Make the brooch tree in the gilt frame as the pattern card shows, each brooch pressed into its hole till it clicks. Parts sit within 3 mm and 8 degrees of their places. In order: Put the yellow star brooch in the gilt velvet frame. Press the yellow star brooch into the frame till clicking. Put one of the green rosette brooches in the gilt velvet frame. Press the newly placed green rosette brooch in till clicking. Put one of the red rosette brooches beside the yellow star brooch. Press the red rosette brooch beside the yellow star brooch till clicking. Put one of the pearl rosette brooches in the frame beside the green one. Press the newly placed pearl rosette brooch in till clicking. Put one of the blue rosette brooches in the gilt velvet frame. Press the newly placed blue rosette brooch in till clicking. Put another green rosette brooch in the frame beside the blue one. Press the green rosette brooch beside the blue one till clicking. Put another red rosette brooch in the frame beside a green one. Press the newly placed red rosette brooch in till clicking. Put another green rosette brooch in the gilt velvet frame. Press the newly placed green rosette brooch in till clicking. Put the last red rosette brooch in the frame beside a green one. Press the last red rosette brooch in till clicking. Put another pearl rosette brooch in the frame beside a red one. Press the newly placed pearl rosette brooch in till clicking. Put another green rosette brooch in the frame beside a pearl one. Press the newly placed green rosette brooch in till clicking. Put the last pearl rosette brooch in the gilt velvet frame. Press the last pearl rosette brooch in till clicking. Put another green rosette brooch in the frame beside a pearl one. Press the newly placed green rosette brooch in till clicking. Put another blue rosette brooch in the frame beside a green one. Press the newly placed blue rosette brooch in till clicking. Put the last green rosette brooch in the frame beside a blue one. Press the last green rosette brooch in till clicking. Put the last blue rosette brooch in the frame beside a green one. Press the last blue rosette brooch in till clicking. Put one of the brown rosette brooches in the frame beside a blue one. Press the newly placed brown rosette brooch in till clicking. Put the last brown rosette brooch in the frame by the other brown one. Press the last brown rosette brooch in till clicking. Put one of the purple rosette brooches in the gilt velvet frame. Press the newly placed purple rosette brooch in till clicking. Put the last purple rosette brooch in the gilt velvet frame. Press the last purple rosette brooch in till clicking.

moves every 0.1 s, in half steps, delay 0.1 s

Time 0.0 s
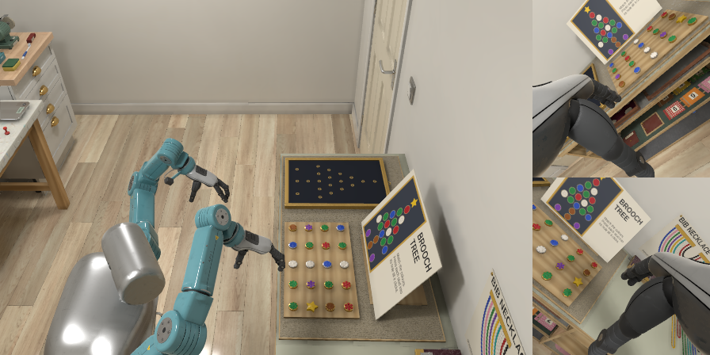C541 R486773476500600500600500500096t515488623i521606624m504606625e444753411 L442799571500600500400500500096t515512623i521394624m504394625e380806597

hold
Lm500502500
Li498500500m500519499
Li496500500m500544485
Li495500500m501556462
Li496500500m502543456
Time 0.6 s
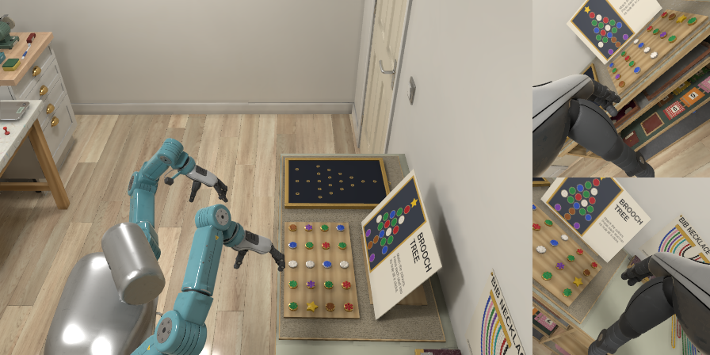C541 R486773476500600500600500500096t515488623i521606624m504606625e444753411 L442799571500600500400500500087t515512623i519395624m504425619e380806597

Lm502520467
hold
Lm500502493
Lm500500495
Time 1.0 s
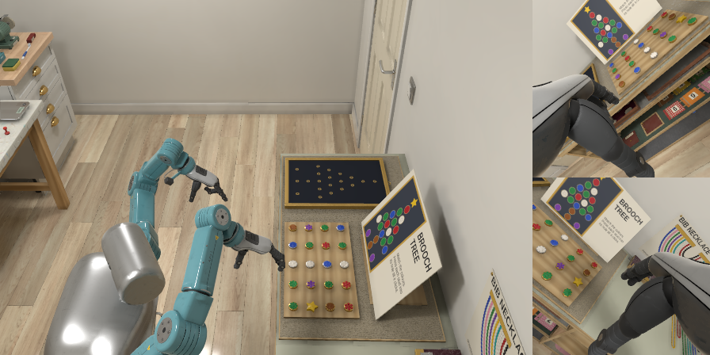C541 R486773476500600500600500500096t515488623i521606624m504606625e444753411 L442799571500600500400500500072t515512623i516395624m506456579e380806597

R500498500 L500498500
R498490499e504500501 L498492499e506496502
R496482500e505496504 L498482499e509490504
R496474500e502488505 L498474499e507482503
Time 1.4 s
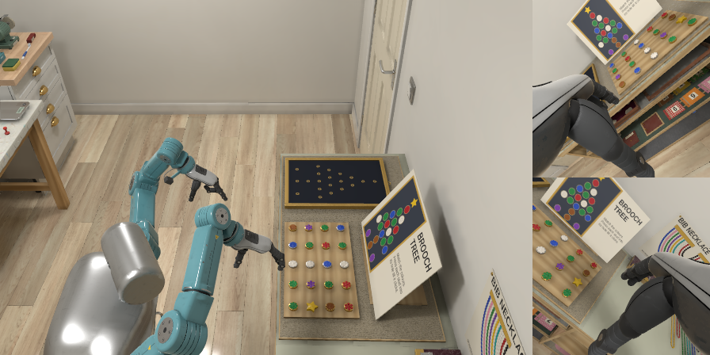C541 R486771476500600500600500500096t515488623i521606624m504606625e444753411 L442798571500600500400500500072t515512623i516395624m506456574e380806597

R498468499e500482506 L497468501e504472501
R500460500e495474507 L497462501500500500500e501464503
R497454501501500498500e492468510 L500456500e501458503
R497448501e489468513 L500448500501500498500e506454502
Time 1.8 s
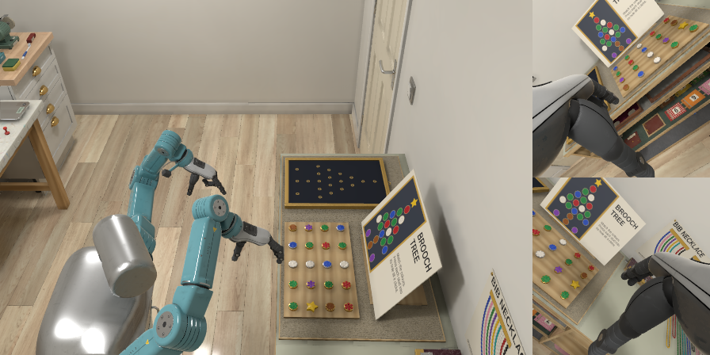C541 R485763476500600500600500500096t515488623i521606624m504606625e444749413 L441790571500600500400500500072t515512623i516395624m506456574e382800598

R500452500e491470514 L500452500e506456500
R502460501e490468509 L500458500e500458500
R500462500e491468507 L498460499e494458500
R498460499e490468509 L499460497e496458500
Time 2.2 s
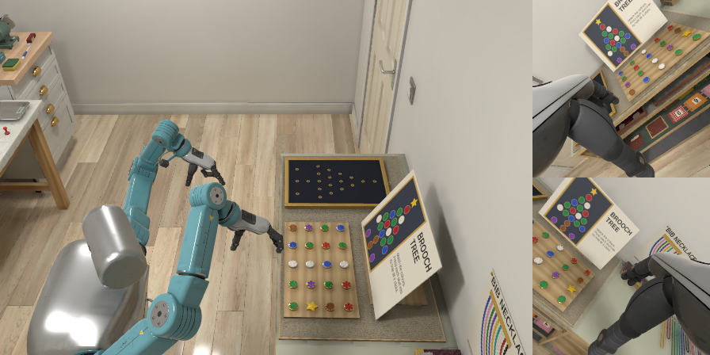C541 R485753476501600500600499500096t515488623i521606624m504606625e441742415 L441780571501600500400501500072t515512623i516395624m506456574e382790598

R500462500e490468509 L501462498e496460500
R502464501e491468507 L502464501e494460500
R500460500e490466509 L499460502e494458500
R500460500e490466509 L500460500e494458500
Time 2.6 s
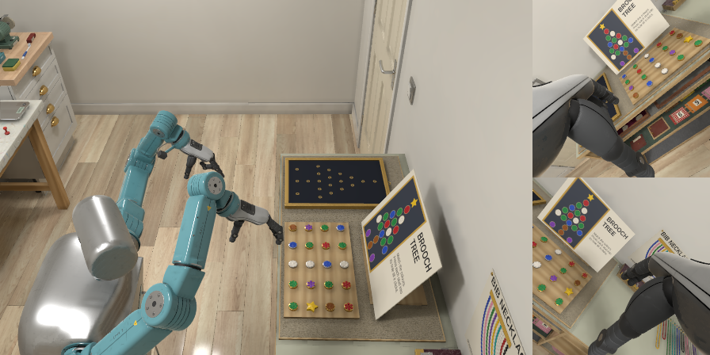C541 R485744476501600500600499500096t515488623i521606624m504606625e439735417 L441771571501600500400501500072t515512623i516395624m506456574e381781598

R500462500e491466507 L500462500e494458500
R500462500e491466507 L500462500e492458499
R500462500e491466507 L500462500e494458500
R500462500e491466507 L500462500e494458500
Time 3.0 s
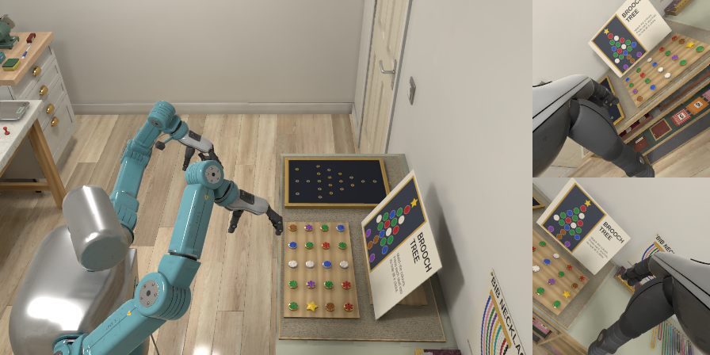C541 R485736476501600500600499500096t515488623i521606624m504606625e437728419 L441763571501600500400501500072t515512623i516395624m506456574e380771598

R502462501e491466507 L500460500e492456499
R503462499e491464507 L500462500e492456499
R500462500e491464507 L500462500e494458500
R500460500e489464511 L502460501e496456500
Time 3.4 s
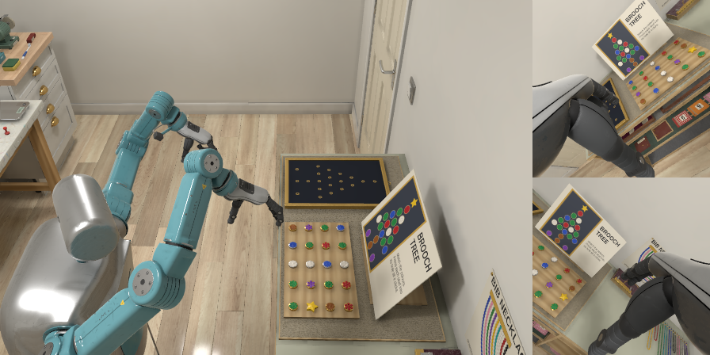C541 R485727476501600500600499500096t515488623i521606624m504606625e435720420 L441754571501600500400501500072t515512623i516395624m506456574e378762598

R500462500e490466509 L502462501e494458500
R500466500e493468508 L500464500e494460500
R502466501e493468508 L501464498e496460500
R503464499e493466508 L501464498e496460500
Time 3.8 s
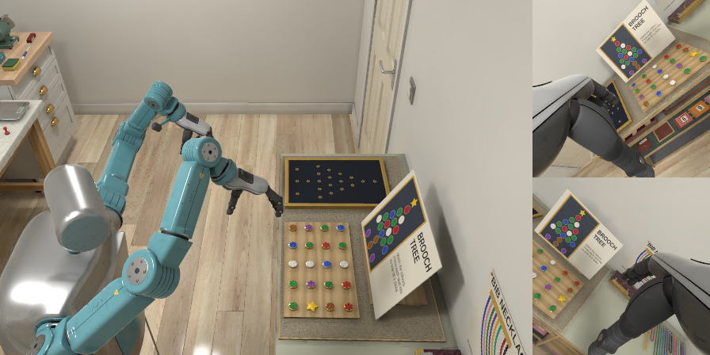C541 R485720476501600500600499500096t515488623i521606624m504606625e432713422 L441746571501600500400501500072t515512623i516395624m506456574e377753598

R500464500e493466508 L500464500e494460500
R500462500e492466510 L500464500e496458500
R500464500e493466508 L502464501e496460500
R500464500e492466510 L502464501e496460500
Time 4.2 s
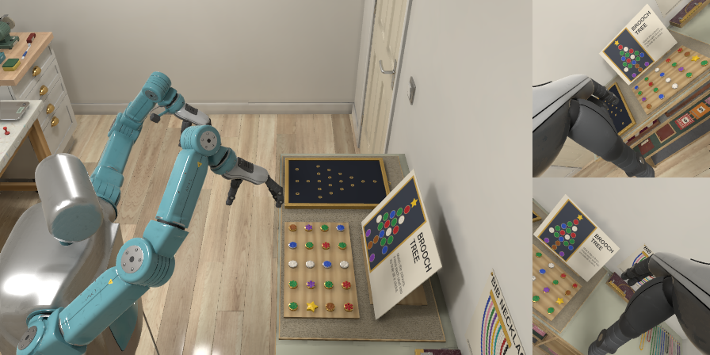C541 R485711476501600500600499500096t515488623i521606624m504606625e431706424 L441738571501600500400501500072t515512623i516395624m506456574e376744598

R502468501e493468508 L500466500e496462500
R502468501e493468508 L500466500500500500500e496462500
R501468498e495468507 L500468500e496462500
R500466500500500500500e495468509 L500466500e496460500
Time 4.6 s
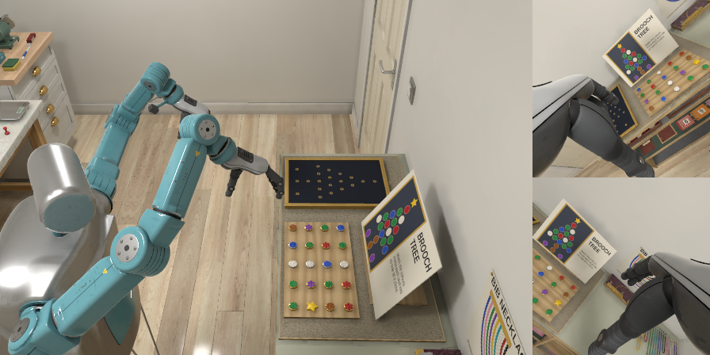C541 R486704476501600500600499500096t515488623i521606624m504606625e429699425 L442731571501600500400501500072t515512623i516395624m506456574e375736598

R502462501e491466512 L500464500e496458500
R502462501e494464511 L502462501e496456500
R500466500e499468504 L502466501e494458500
R501472498e503472499 L500472500e491462501
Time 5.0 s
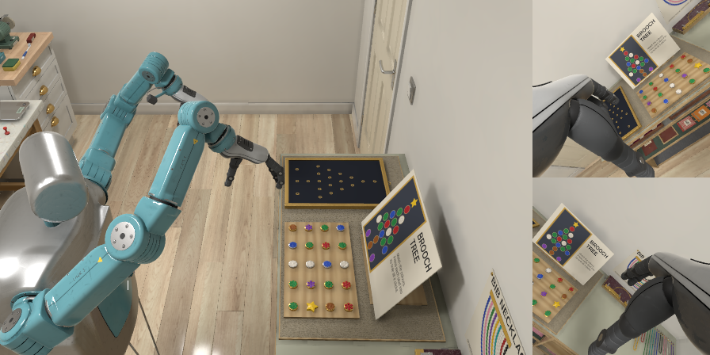C541 R486696476500600500600500500096t515488623i521606624m504606625e427692427 L442723571501600500400501500072t515512623i516395624m506456574e374727598

R503480499e504480501 L500478500499500502500e494472500
R502488501499500502500e500490504 L500486500e498482499
Re498498506
R500498500 L502498501
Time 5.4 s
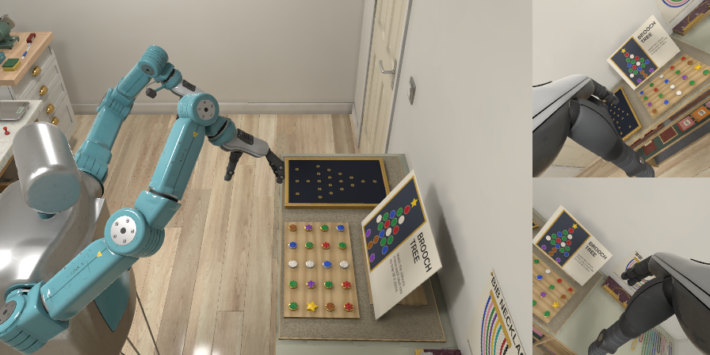C541 R486693476500600500600500500096t515488623i521606624m504606625e428687428 L442719571500600500400500500072t515512623i516395624m506456574e373721598

hold
hold
hold
hold
B500504495
